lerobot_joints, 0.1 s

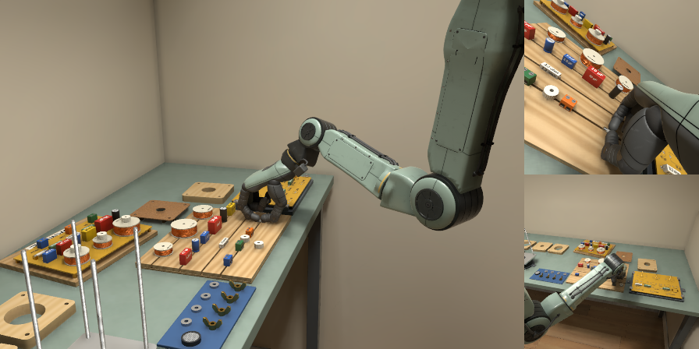R joints 29 0 106 22 -72 -35, 542 -153 11, 5 0 -100, 99 9 5, 0, tips 22 45 129, 25 65 131, 8 52 89, -13 49 79. Torso joints 669. Camera 57 906 503, 39 -87 -30, -91 -41 -1
{"j1.pos": 29.1, "j2.pos": 0.2, "j3.pos": 105.6, "j4.pos": 22.3, "j5.pos": -72.3, "j6.pos": -34.6, "grip.pos": 0, "thumb_x.pos": 22.5, "thumb_y.pos": 45.0, "thumb_z.pos": 128.5, "index_x.pos": 25.3, "index_y.pos": 65.2, "index_z.pos": 130.6, "middle_x.pos": 7.8, "middle_y.pos": 52.2, "middle_z.pos": 89.4, "ring_x.pos": -13.4, "ring_y.pos": 48.5, "ring_z.pos": 79.4, "t1.pos": 669.5}

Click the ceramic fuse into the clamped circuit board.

{"j1.pos": 29.1, "j2.pos": 0.2, "j3.pos": 105.5, "j4.pos": 22.3, "j5.pos": -72.2, "j6.pos": -34.6, "grip.pos": 0, "thumb_x.pos": 22.5, "thumb_y.pos": 44.0, "thumb_z.pos": 128.5, "index_x.pos": 24.3, "index_y.pos": 65.2, "index_z.pos": 130.6, "middle_x.pos": 7.4, "middle_y.pos": 52.5, "middle_z.pos": 88.9, "ring_x.pos": -13.4, "ring_y.pos": 48.0, "ring_z.pos": 78.8, "t1.pos": 669.5}
